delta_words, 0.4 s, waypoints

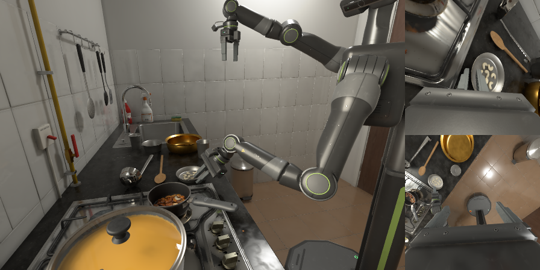R 134 -63 1025, 0 100 0, 55 0 83, 110. L -31 406 724, -67 73 12, -41 -50 76, 16. Camera 425, -1 30 96, 100 3 0

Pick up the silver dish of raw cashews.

R right 0 L right 0 close 16
